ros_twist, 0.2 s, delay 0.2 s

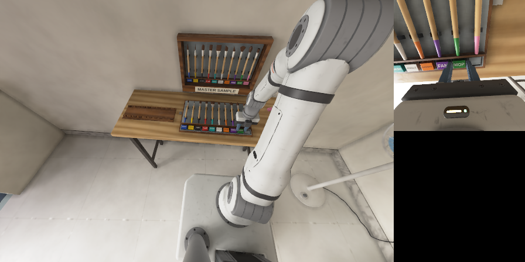R 447 -70 30, 0 1 -100, 0 -100 -1, 34. Base. Camera -6 156 655, 55 4 -83, 8 -100 0

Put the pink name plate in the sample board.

twist: {linear: {x: 0.095, y: -0.105, z: 0.070}, angular: {x: 0.00, y: 0.00, z: 0.13}}
gripper: {position: 0.040}
cmd_vel: {linear: {x: 0.000, y: 0.000}, angular: {z: 0.00}}
